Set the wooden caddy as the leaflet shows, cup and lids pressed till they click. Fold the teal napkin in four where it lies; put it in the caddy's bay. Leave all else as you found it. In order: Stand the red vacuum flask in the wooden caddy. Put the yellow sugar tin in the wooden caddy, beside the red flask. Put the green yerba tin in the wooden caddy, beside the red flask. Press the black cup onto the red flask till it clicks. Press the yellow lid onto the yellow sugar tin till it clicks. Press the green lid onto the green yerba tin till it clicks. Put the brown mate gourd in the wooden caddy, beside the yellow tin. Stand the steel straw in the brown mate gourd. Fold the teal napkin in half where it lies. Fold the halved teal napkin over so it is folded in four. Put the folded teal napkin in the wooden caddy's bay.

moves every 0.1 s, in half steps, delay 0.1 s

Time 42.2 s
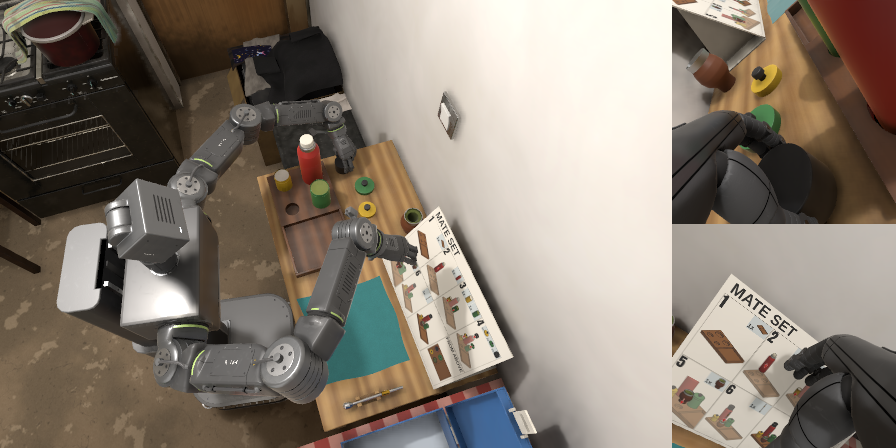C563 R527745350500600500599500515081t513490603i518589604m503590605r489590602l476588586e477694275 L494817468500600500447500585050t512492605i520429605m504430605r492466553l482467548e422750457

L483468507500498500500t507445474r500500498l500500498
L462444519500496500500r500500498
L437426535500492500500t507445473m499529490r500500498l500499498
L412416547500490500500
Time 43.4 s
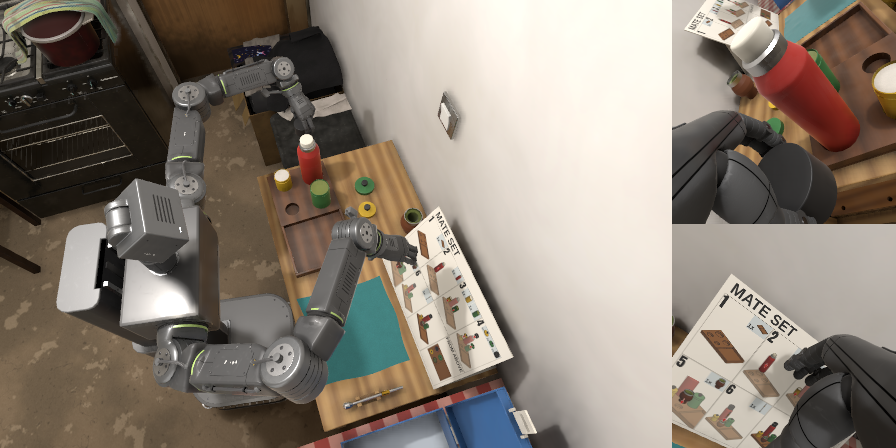C563 R527745350500600500599500515081t513490603i518589604m503590605r489590602l476588586e477694275 L459782484500600501435500576050t512492605i521430605m506429605r492466548l482465543e386733463

L450430502500494502500e461446489
L453418490e461434485
L452398478500494500500e454420476
L465382457500492500500e456412471
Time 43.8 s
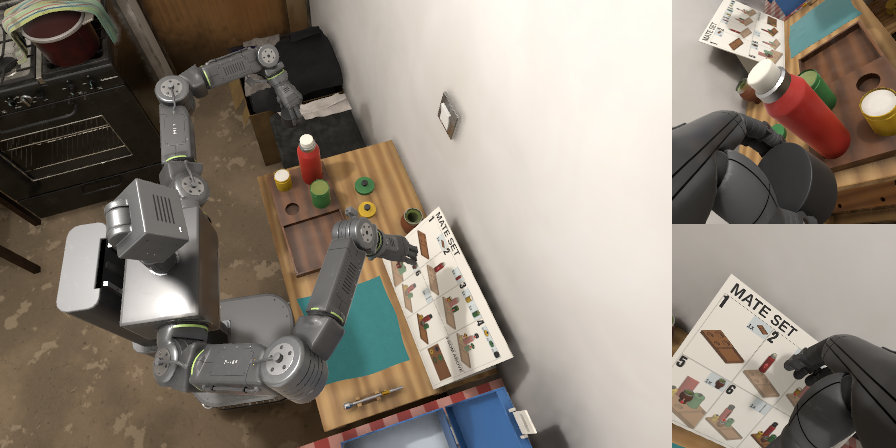C563 R527745350500600500599500515081t513490603i518589604m503590605r489590602l476588586e477694275 L451770484500600501433499574050t512492604i521429605m506429605r491465547l482464543e378725461

L489378437500492500500e470424474
L524402416500492500500e489448483
L558438400498494500500e512476497
L578478394498494500500
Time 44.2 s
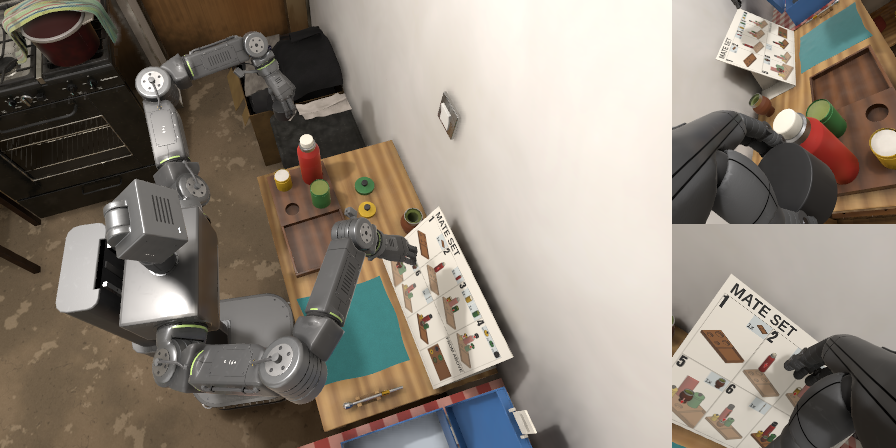C563 R527745350500600500599500515081t513490603i518589604m503590605r489590602l476588586e477694275 L450752474500600501430499571050t512492605i521429605m506429605r491465547l482464543e372712457

L584506394498494500500
L575520407498494498500
L558522426
L538516451
